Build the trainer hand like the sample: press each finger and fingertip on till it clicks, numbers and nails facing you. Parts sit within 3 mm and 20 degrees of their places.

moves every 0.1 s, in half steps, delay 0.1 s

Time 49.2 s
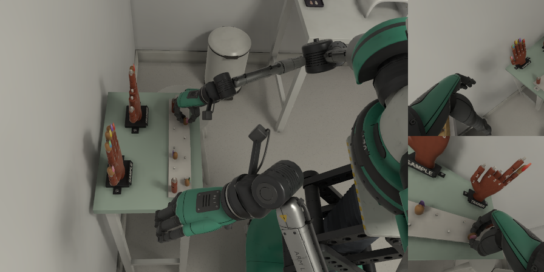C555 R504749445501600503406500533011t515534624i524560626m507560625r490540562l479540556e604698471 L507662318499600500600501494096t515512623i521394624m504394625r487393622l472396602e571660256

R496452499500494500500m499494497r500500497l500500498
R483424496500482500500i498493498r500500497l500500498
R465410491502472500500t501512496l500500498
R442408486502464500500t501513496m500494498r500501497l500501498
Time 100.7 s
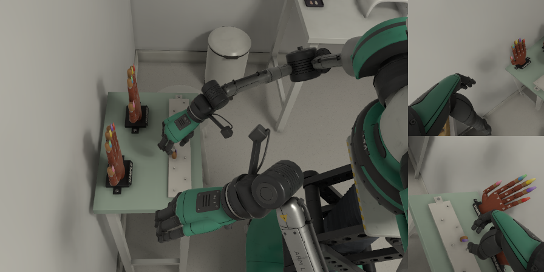C555 R496740411490598515417500444029t515525624i524569625m506569626r490540566l478539560e590698462 L507662318499600500600501494096t515512623i521394624m504394625r487393622l472396602e571660256

R500516500500494500500
hold
hold
hold
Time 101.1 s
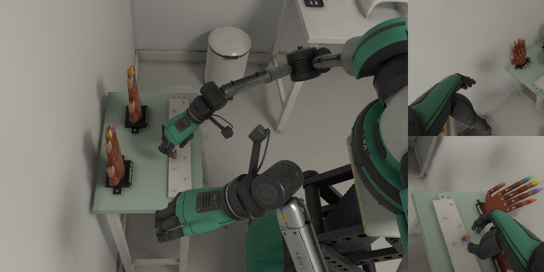C555 R496741411490598515418500442029t515525624i524569625m506569626r490540566l478539560e591699462 L507662318499600500600501494096t515512623i521394624m504394625r487393622l472396602e571660256

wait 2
R500516502t500501500m500499499
R499532504t500506499i500498500m500496499r500501499l501500499
R499538504t500501500i499500500m500499500r500501500l501500500
R498530502t500505499i500498500m500498500r500500499l500500499
R500516500498500500500t500499500m500500501r500500501l500500501
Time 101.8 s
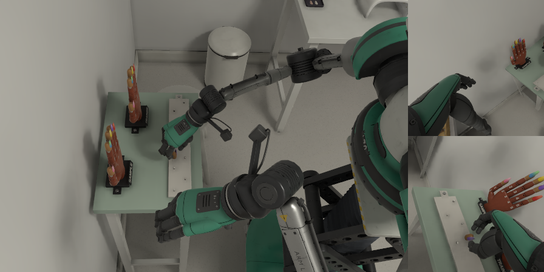C555 R495748411490598515418500442024t515528624i523568625m506567625r490540566l479539559e592700461 L507662318499600500600501494096t515512623i521394624m504394625r487393622l472396602e571660256

Rt500503500m500498500r500500499l500501500
Rt499498501m501500500r500500501l500500501
hold
R500500500t500501500i500498500m500497500
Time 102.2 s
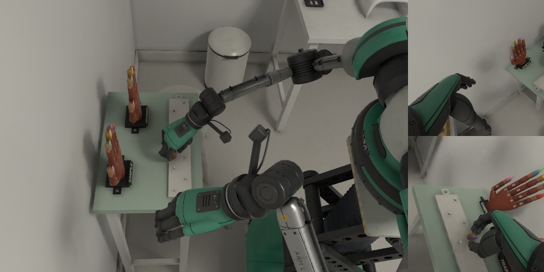C555 R495748411490598514418500442023t515528624i524566625m507566625r490540567l478539560e592700461 L507662318499600500600501494096t515512623i521394624m504394625r487393622l472396602e571660256

R500502500t500505500i500496500m500495500
R500504500i500496500
Rt500504500i500496500m500495500
Rt500504500i500496500m500495500
Rt500504500i500495500m500495500
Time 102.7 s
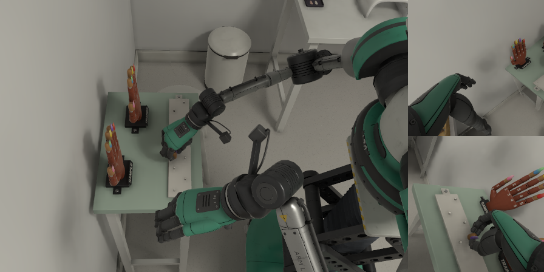C555 R495749411490598514418500442012t515533625i524561625m507560626r490540567l478539560e592700461 L507662318499600500600501494096t515512623i521394624m504394625r487393622l472396602e571660256

Rt500499500i500495500m500500499
Ri500495500
Rt500507498i499499499m499496498r500500499l501500499
Rt501515496i499498498m499493498r500500497l501500497
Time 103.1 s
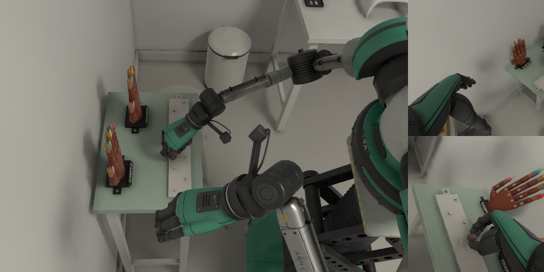C555 R495749411490598514418500442011t515532625i524557626m507559625r490540566l478539560e592700461 L507662318499600500600501494096t515512623i521394624m504394625r487393622l472396602e571660256

R500496500
R500478500i499495498m500493498r500500497l501500497
R500456500500502500500t501512496i499494498m500492497r500500497l501500497
R500426500500506500500r500500497
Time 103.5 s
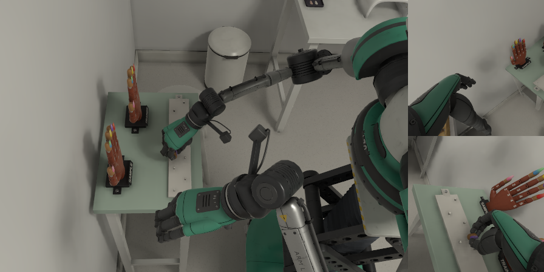C555 R495745411490598514418500443008t516535624i524558625m506559626r490540563l479539556e591700462 L507662318499600500600501494096t515512623i521394624m504394625r487393622l472396602e571660256

R500406502500510500500t501513496r500500497l500500498
R497394505500512500500m499491496r500500497l500500498
R492394510502512500500t500515495i498493498l500501498
R482398522502512500500t500516495m500490496r500501497l500501498
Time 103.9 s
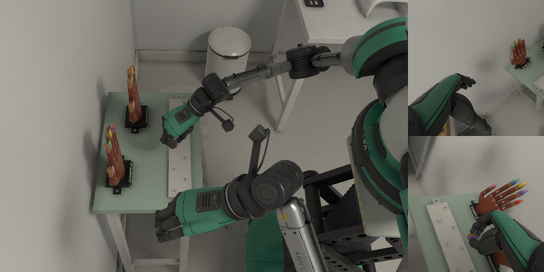C555 R495728412490598515415499448008t516535624i524558625m506558626r490540559l479539554e587695463 L507662318499600500600501494096t515512623i521394624m504394625r487393622l472396602e571660256

R473404534500512500500
R459416550500514498500t500516494m500490495l500501499
R452426561500514498500r500501499l500501499
R447432567500512500500
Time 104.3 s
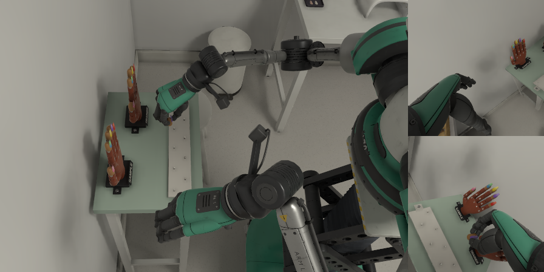C555 R487707421493598516410500457008t516535624i523558625m507558626r490541557l478541552e580689463 L507662318499600500600501494096t515512623i521394624m504394625r487393622l472396602e571660256

R445436567500512502500
R445436569502512502500t500517494r499502499l500501500
R445436569502512500500
R445436569502512500500
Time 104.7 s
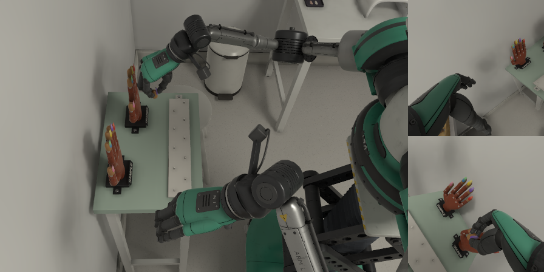C555 R476694435494598517406500465008t516535624i523558625m506558625r490543556l478542551e573680462 L507662318499600500600501494096t515512623i521394624m504394625r487393622l472396602e571660256

R443440569500512502500
R442454572500512502500
R445476569502512502500
R459516550502512502500
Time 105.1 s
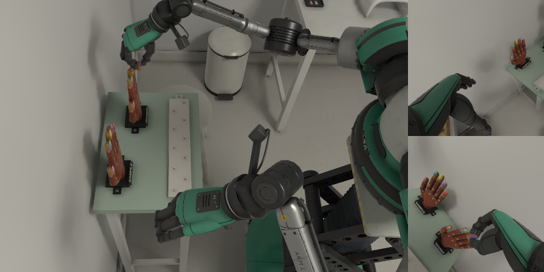C555 R465685449495598517404500473008t516535624i523558625m506558625r490543556l478542551e566670459 L507662318499600500600501494096t515512623i521394624m504394625r487393622l472396602e571660256

R477548527500510502500
R492554510500506502500
R499540504
R500520502
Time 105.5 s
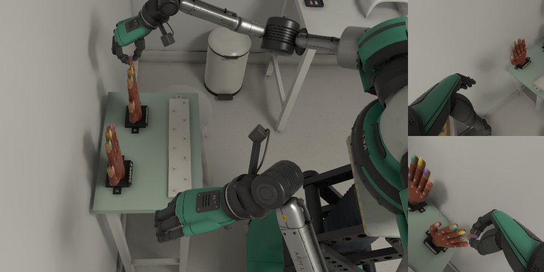C555 R462693453496598517403500477008t516535624i523558625m506558625r490543556l478542551e566672458 L507662318499600500600501494096t515512623i521394624m504394625r487393622l472396602e571660256

R500506500500502500500
hold
hold
Rt499516495m499489495
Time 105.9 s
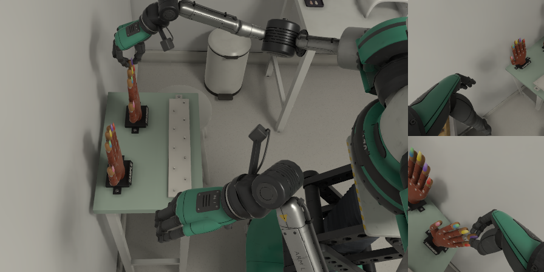C555 R462695453496598517402500478008t516535624i523558625m506558625r490543556l478542551e566672458 L507662318499600500600501494096t515512623i521394624m504394625r487393622l472396602e571660256

hold
hold
R504506499499492506500t500523491i499491497m499486493
R504512499498486511500t501524490i498490496m499486492
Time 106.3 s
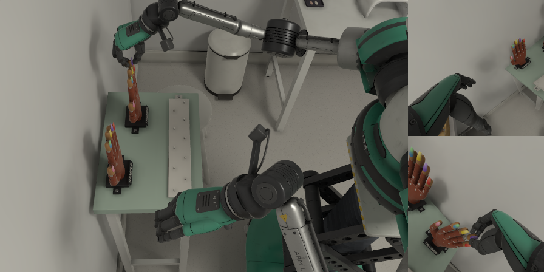C555 R462695453495598517402499478007t515535625i523558625m506558625r490543556l478542551e567673459 L507662318499600500600501494096t515512623i521394624m504394625r487393622l472396602e571660256

R504516501500490508500t501525490m500485492
R502514502
R500516500t500521492i499492497m500486493
R500516498
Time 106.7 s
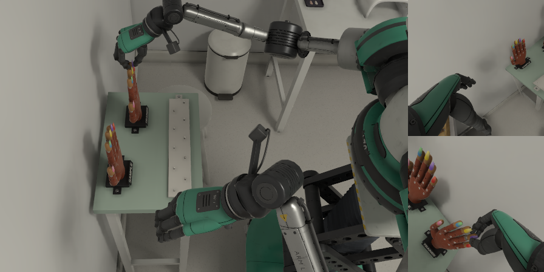C555 R462698453490598517404494472007t515536624i523557625m507558625r490543556l478542551e569676460 L507662318499600500600501494096t515512623i521394624m504394625r487393622l472396602e571660256

R502522500
R502528502t501524490i498491497m500484492
R500534502
R500538502
